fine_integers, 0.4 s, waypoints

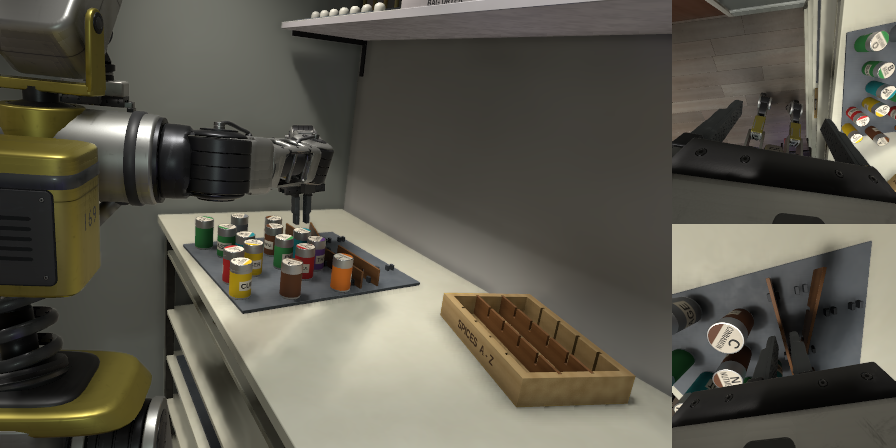R 599 -398 82, 2 -7 -100, 40 -91 7, 18. L 402 37 272, 0 0 -100, 0 -100 0, 110. Base. Camera -685 -275 444, 95 -16 -27, -14 -99 10
59872,-39806,8223,30086,6274,128,1778,40199,3719,27163,31413,7,6,11000,0,0,0

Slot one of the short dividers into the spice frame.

59867,-39764,3691,30077,6276,180,1778,40197,3722,27159,31409,9,-1,11000,2,0,4
